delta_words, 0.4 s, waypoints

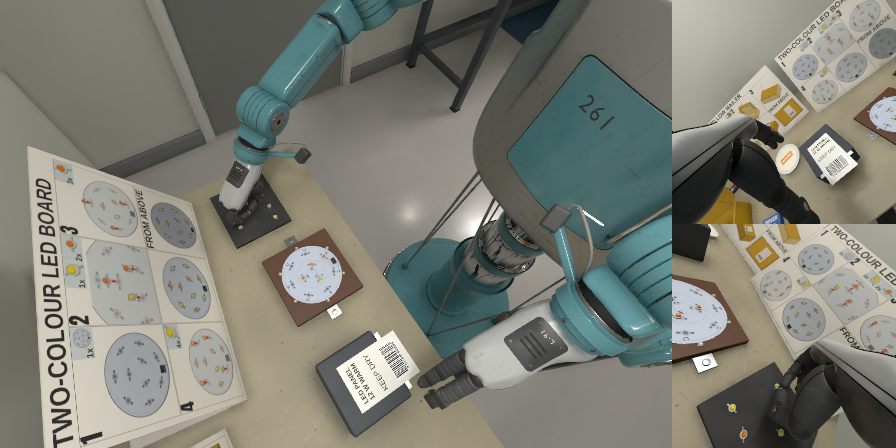R -155 646 344, 0 100 0, -60 0 -80, 0, tips 18 36 106, 19 55 108, 6 44 66. L 176 437 45, 0 100 0, 85 0 53, 96, tips 15 12 123, 21 -106 124, 4 -106 125. Base. Camera 1484, 4 89 45, 100 -4 0

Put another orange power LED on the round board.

R right 51 up 1 near 75 ccw 1t500504498i501497499m500501498 L right 0 B500500500
